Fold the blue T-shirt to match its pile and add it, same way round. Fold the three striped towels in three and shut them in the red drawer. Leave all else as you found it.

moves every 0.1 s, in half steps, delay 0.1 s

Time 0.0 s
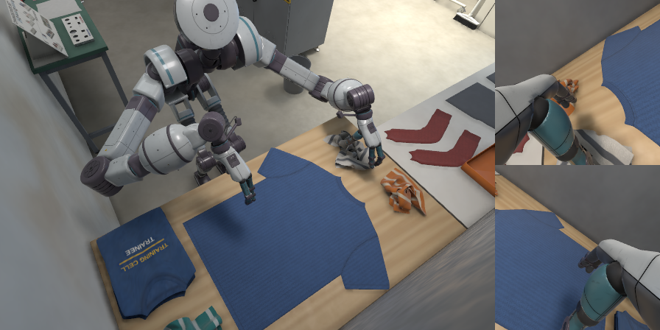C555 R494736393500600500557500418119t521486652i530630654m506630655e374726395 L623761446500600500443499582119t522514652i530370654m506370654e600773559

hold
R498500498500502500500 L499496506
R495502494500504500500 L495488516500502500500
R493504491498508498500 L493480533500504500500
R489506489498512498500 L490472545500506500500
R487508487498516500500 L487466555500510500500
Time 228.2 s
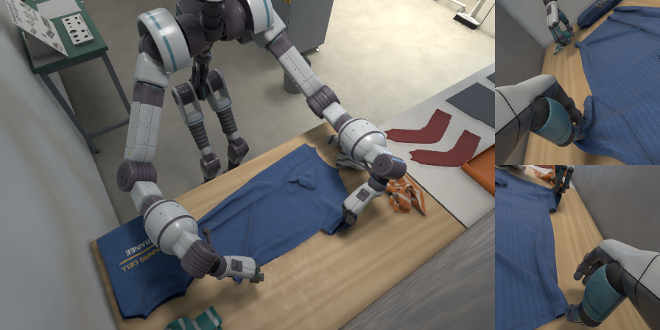C555 R496771322500600500600500497051t521522653i530593654m506593655e398738402 L600770377507599492577500564000t521453654i529435655m505439655e584736497

R500514500500472500500
R500518500500472502500
R500518500500474502500
R500522500502476500500
R500530500502482500500
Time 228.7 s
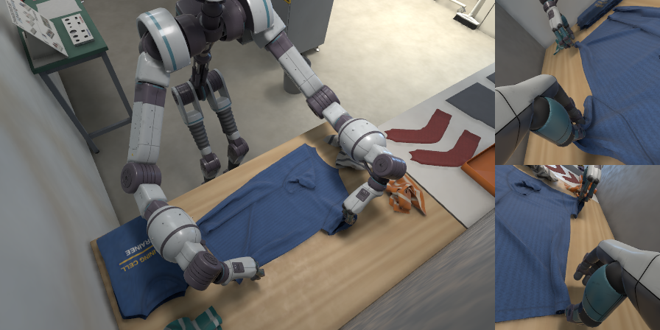C555 R496775323500600500597500522051t521522653i530593654m506593655e404735399 L600770377507599492577500564000t521453654i529435655m505439655e584736497

R502534500500488500500
R500534500498492500500
R498528500
R498520500500498502500
hold
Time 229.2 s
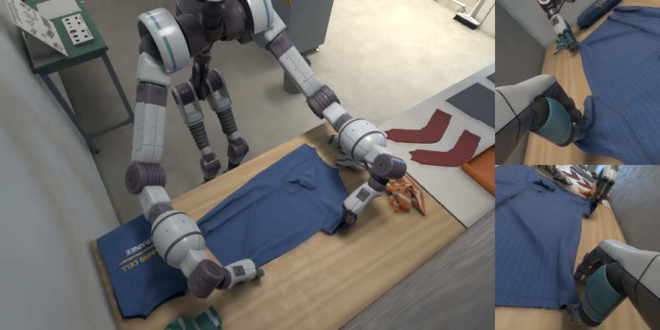C555 R496783323501600500594500533051t521522653i530593654m506593655e407736399 L600770377507599492577500564000t521453654i529435655m505439655e584736497

R502502500
hold
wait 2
Rt500501500i500499500m500498500
Rt500505500i500496500m500495500
Rm500495500
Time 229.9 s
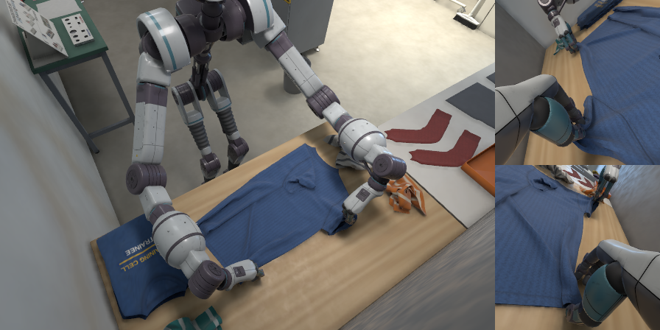C555 R496784323500600500594500533050t521522653i530593654m506593655e408736399 L600770377507599492577500564000t521453654i529435655m505439655e584736497

Rt500504500i500496500m500495500
Rt500504500i500496500m500495500
Ri500496500m500495500
Rt500504500i500496500m500495500
Rt500504500i500496500m500495500
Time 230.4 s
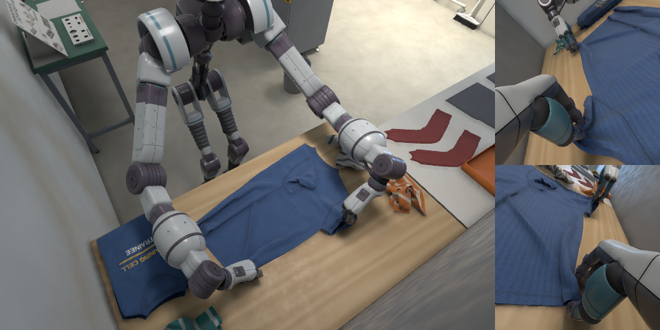C555 R496784323500600500594500533037t521529653i530586654m506584655e408736399 L600770377507599492577500564000t521453654i529435655m505439655e584736497

Rt500504500i500496500m500495500
Rt500504500i500496500m500495500
Rt500504500i500496500m500495500
Rt500504500i500496500m500495500
Rt500505500i500496500m500495500
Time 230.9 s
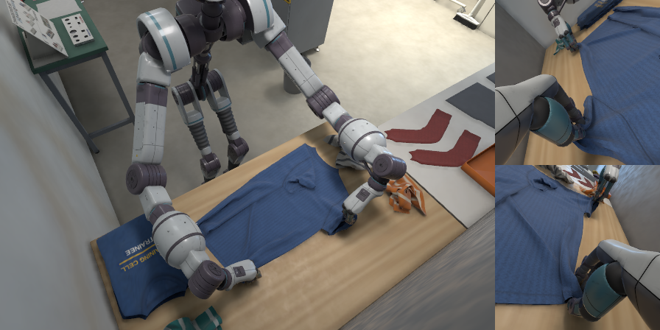C555 R496784323500600500594500533024t522534653i530580654m506577655e408736399 L600770377507599492577500564000t521453654i529435655m505439655e584736497

Rt500505500i500496500m500495500
Rt500505500i500496500m500495500
Rt500505500i500496500m500495500
Rt500505500i500496500m500495500
Rt500505500i500496500m500494500
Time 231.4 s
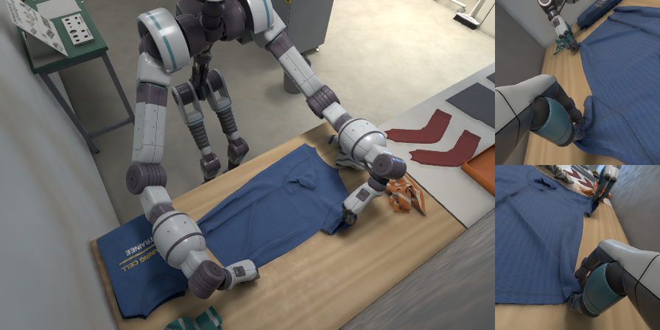C555 R496784323500600500594500533010t522541653i530574654m506569655e408736399 L600770377507599492577500564000t521453654i529435655m505439655e584736497

Rt500505500i500496500m500494500
Rt500506500i500495500m500495500
Rt500506500i500495500
Rt500507499i500494500
Rt500503499i500493500
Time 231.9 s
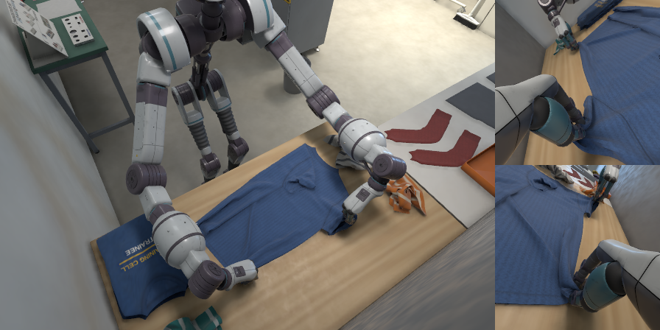C555 R496784323500600500594500533001t521545654i530570655m506563656e408736399 L600770377507599492577500564000t521453654i529435655m505439655e584736497

Rt500505499
Rt501517495i499490496m501494497
Rt502528491i499484493m501491495
Rt504536486i499479490m501488493
hold
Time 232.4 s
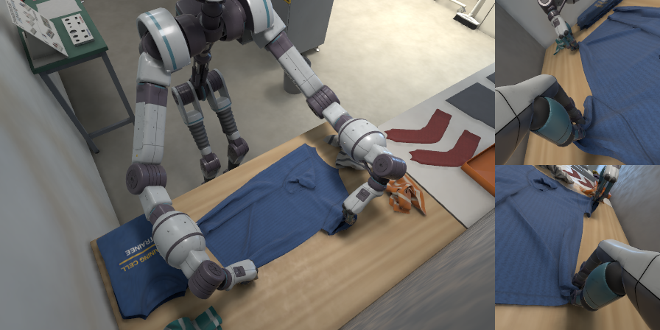C555 R496784323500600500594500533000t521546655i530568656m506563656e408736399 L600770377507599492577500564000t521453654i529435655m505439655e584736497

Ri496479491
Ri491483492
Ri490484493
Ri492482492m501491495
hold
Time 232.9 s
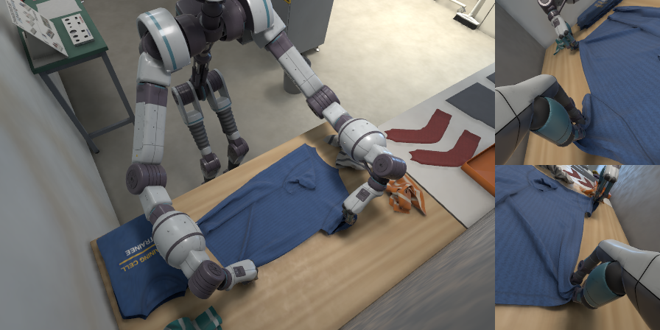C555 R496784323500600500594500533000t520551653i534566655m506560654e408736399 L600770377507599492577500564000t521453654i529435655m505439655e584736497

Ri497479491
hold
hold
hold
R500494500
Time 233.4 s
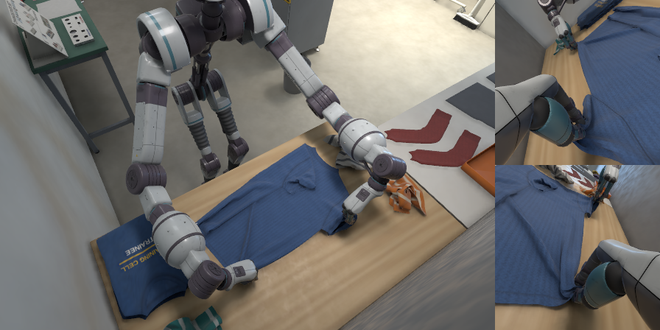C555 R496784323500600500594500533000t518551653i526568656m505560654e408736399 L600770377507599492577500564000t521453654i529435655m505439655e584736497

R500486498
R500478496
R500472496
R499466494
R499460492
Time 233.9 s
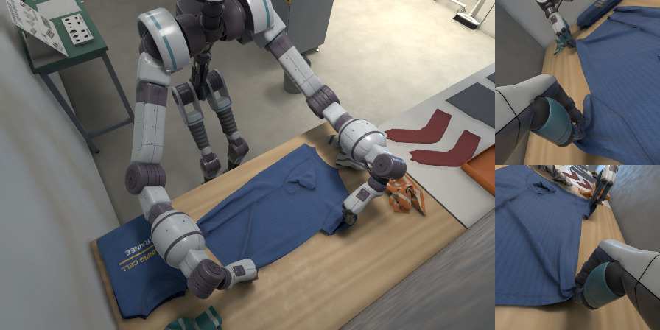C555 R496779322500600500594500533000t518551653i526568656m505560654e408734398 L600770377507599492577500564000t521453654i529435655m505439655e584736497

R499460490500498500500
R499460490500496500500
R501462488502494500500
R503462486500492500500
R503466488500492500500
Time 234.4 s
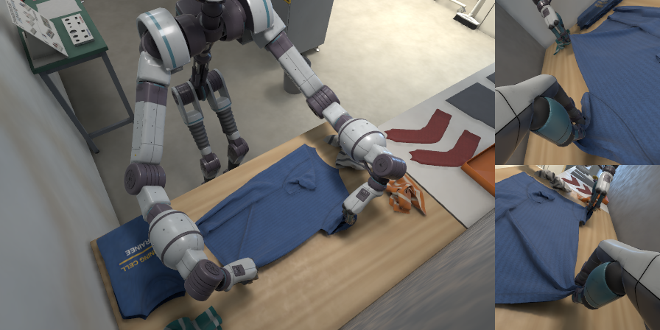C555 R496769319500600500593500537000t518551653i526568656m505560654e409730394 L600770377507599492577500564000t521453654i529435655m505439655e584736497

R503470490500492500500
R501476490
R501482492500496500500
hold
hold
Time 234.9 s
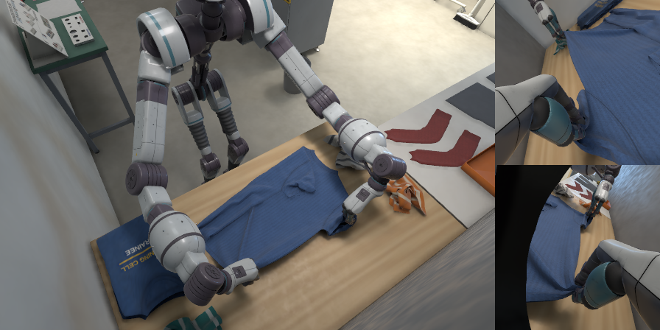C555 R497762317500600500591500542000t518551653i526568656m505560654e412725391 L600770377507599492577500564000t521453654i529435655m505439655e584736497

hold
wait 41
R498500500498500500500 L498494502
R498500502496500498500 L497486506
R494500505496500496500 L495476511
R493502509494500497500 L493470513
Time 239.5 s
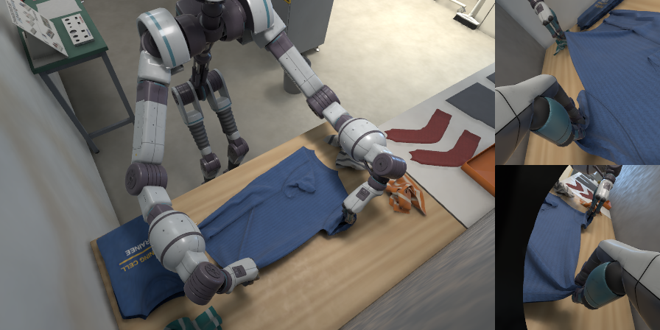C555 R497763317500600499591500542000t518551653i526568656m505560654e412725391 L600769378507599492577500564000t521453654i529435655m505439655e585736498

R493502509492500497500 L490466517
R493504509489500495500t507530487 L488466521
R491506511489500495500 L486466523
R491504511489500495500 L484468526
R491504511489500493500e463512515 L483472530
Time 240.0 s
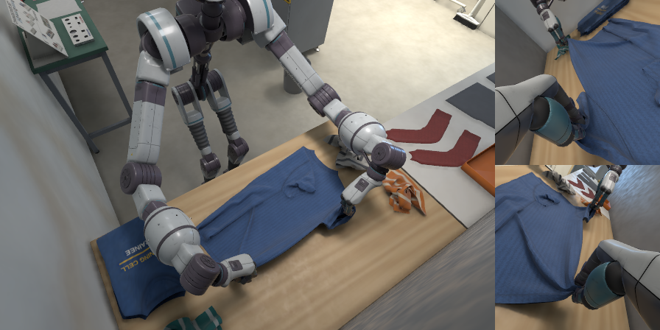C555 R495763319504599491591500542000t518550653i526568656m505560654e405730395 L597760382507599492577500564000t521453654i529435655m505439655e587737502

R491506511489500493500 L483476532502502502500
R491506511489500495500 L483478532
R491508511489500495500 L481480532502500504500
R491506511489500495500 L481484534
R491506511489500495500 L481484534502500502500e498514518
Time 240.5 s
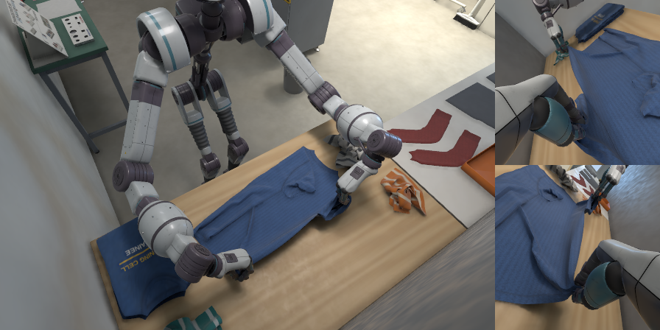C555 R493765321509598481591500541000t518550653i526568656m505560654e396733399 L592753391506600493577500564000t521453654i529435655m505439655e588739508

R491506509491498495500 L483486534504500502500
R493506507491500495500 L483490530
R497504506494500497500 L486494523
R498502504496500498500 L492498517
R498502502 L497500508
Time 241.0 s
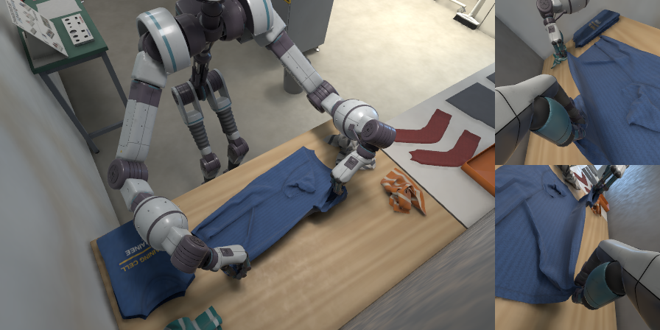C555 R491766323513595473591500541000t518550653i526568656m505560654e389736403 L588750399505600494577500564000t521453654i529435655m505439655e588743513

hold
L500500500500502502500
L500500500
hold
hold
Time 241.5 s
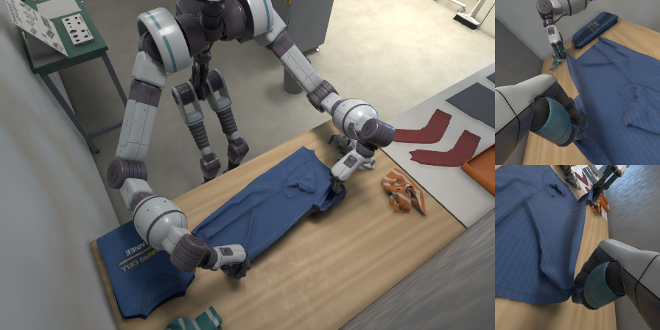C555 R491766324513595472591500542000t518550653i526568656m505560654e389736404 L587750400504600494577500563000t521453654i529435655m505439655e588743514

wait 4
R498500502498500498500 L497500506
R497502506496500498500 L491500513502498500500
R493502509494498499500 L486500521
R491502511494498497500 L482500526500498502500
R489504513494498497500 L479504530500498502500
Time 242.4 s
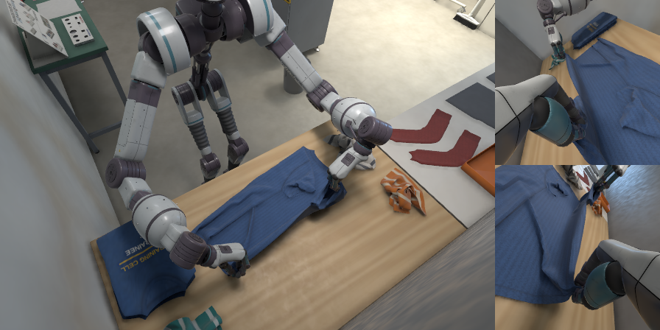C555 R490766325514594469591500542000t518550653i526568656m505560654e387737405 L585750403504600495577500564000t521453654i529435655m505439655e588744516

R489506515491498495500 L475508534502498502500
R489506515491498495500 L475506534502496502500
R487508515491498495500 L475508534
R487508515491498495500 L477510534502498502500
R487510515489498495500 L477512534502498502500
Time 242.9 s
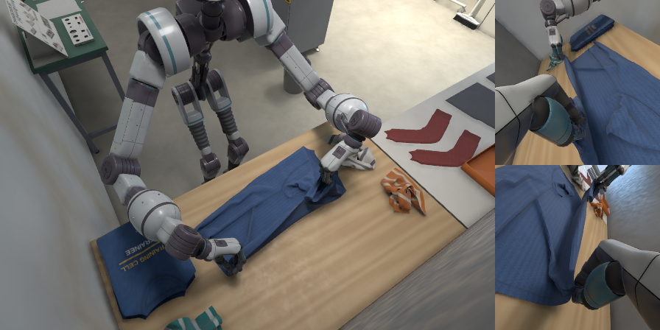C555 R487768328519591463590500544000t518550653i526568656m505560654e380740410 L579752412503600496575500566000t521453654i529435655m505439655e587749524

R487510515490498497500 L477512532502496502500
R487510515492498497500 L477516532502496502500
R488510517491498495500 L477518530504496502500
R488512517491498495500 L476522528502496502500e484522528
R487514515492496497500 L478526526502496504500e480524528
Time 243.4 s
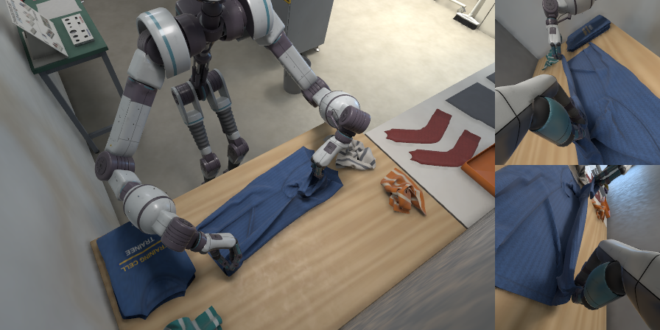C555 R484770332523587455589500545000t518550654i526568656m505560654e373742416 L573756421502600498572500569000t521453654i529435655m505439655e585754533

R487514513494496497500 L480528526502496504500
R489512513493498495500 L482530524502496502500
R489514515491498495500 L480532522502496502500
R487516515492498497500 L480532522502496502500
R487516513492498497500 L482530522502496500500
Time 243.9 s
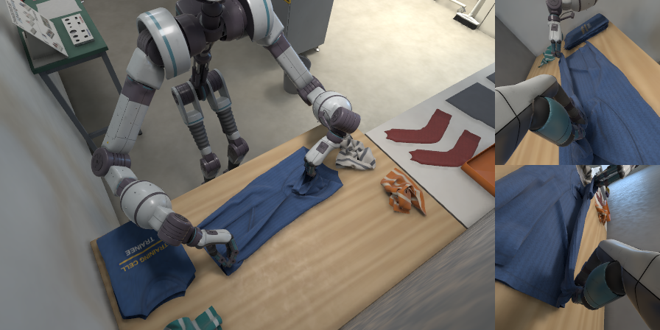C555 R481774336527582450588500547000t518550654i526568656m505560654e366744422 L567763427500600500570500572000t521453654i529435655m505439655e580759541

R489520513491498495500 L484532522500496500500
R489522513489498495500 L484534522500494500500
R491518511489498495500 L486532519500494500500
R491514511491498495500 L487530515500496500500
R493514509493498495500 L491524513500496500500
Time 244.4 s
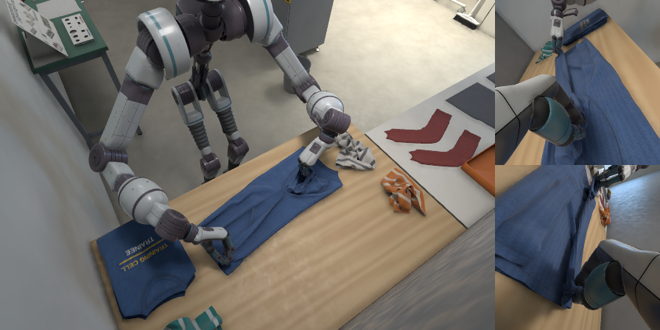C555 R479778339531577444587500549000t518550654i526568656m505560654e361746429 L563772433500600500566500575000t521453654i529435655m505439655e576763549

R494512505494500497500 L493516509
R498506502 L496508504
hold
hold
hold
hold
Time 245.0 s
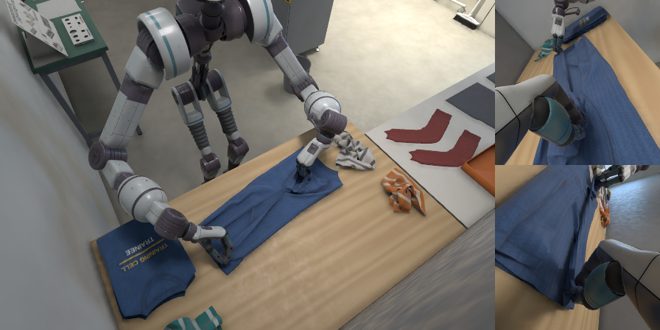C555 R478780340533574442587500549000t518549654i526568655m505560653e359748433 L562775434500600500565500576000t520453654i529435655m505439655e574764553

R502502496 L502504496
R505504493 L503508492
R507506491 L505510487
R505504491 L505508489
R503502494 L503506494
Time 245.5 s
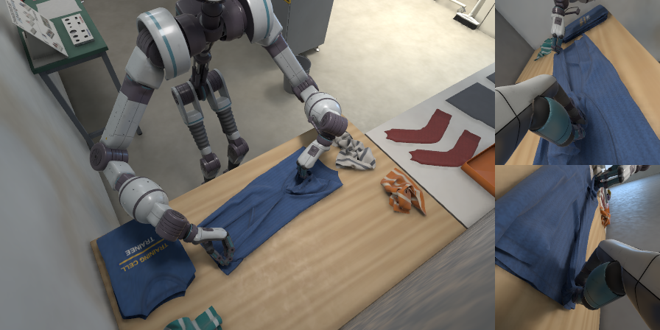C555 R479781339533574442587500549000t518549654i526568655m505560653e360748432 L562776432500600500565500576000t520453654i529435655m505439655e574764552

hold
hold
hold
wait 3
Rt506526489i503482492m501495497 Lt504474490i499518493m501506496
Rt505506496i503499497m501510500 Lt502495497i500499499m501489500
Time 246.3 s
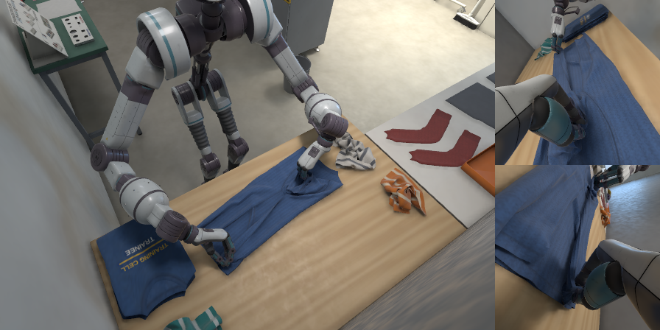C555 R479781338533574442587500549000t518549654i526568655m505560653e361748432 L563777432500600500565500576000t520453654i529435655m505439655e574764551

Rt503480500i503518499m500527501 Lt501518500i501480501m501475501
Rt502473500i501524499m501531501 Lt501527500i502471499m501469500
Rt501471501i500523500m501525501 Lt501529501i501472499
Rt500486500i500512500m501511500 Lt500515499i500485498m500487499
Rt500496500i500503500m500503500 Lt500504500m500495500
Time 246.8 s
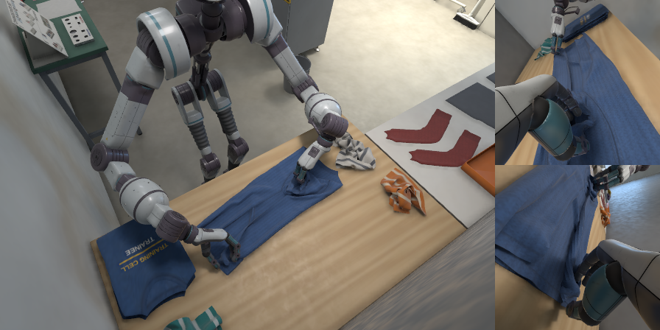C555 R479781338533574442587500549049t521523653i530593654m506593654e361748432 L563777432500600500565500576052t521479654i530406655m506407654e574764551

Rt500501500m500499500
hold
Li500501501
hold
Lt500500499
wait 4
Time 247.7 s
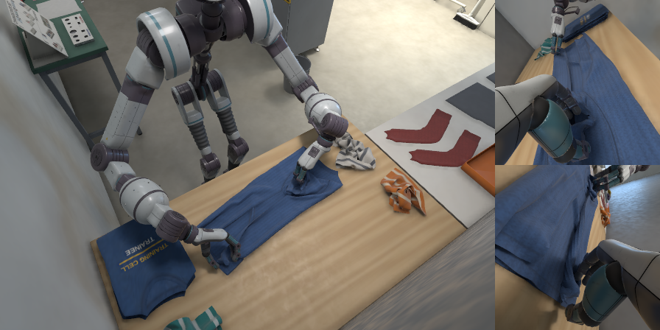C555 R479781338533574442587500549050t522523653i530594654m506593654e361748432 L563777432500600500565500576055t521480653i530405655m506404655e574764551

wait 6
R496500502502500502500 L498496502
R493498509504500504500 L497490506e496504498
R487496515509500505500 L493480511
R484494522513500507500 L491470515
R482490524517500508500 L494460517500498500500
R482486524521502510500 L498456518500494500500
